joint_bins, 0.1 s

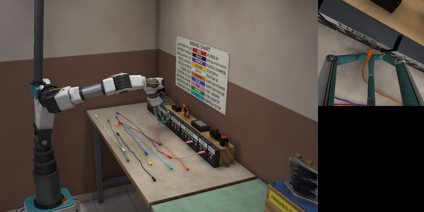R joints 116 28 -125 68 -79 59 -44, 772 -172 55, 35 -5 -93, -15 -99 0, 4, tips 0 -18 198, 5 2 200, -2 2 198. Torso joints 262. Base. Camera -322 -2151 997, 44 83 -34, 88 -47 0

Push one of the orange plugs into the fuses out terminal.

127 127 129 125 129 128 126 35 128 128 128 128 128 128 128 128 128 128 128 128 128
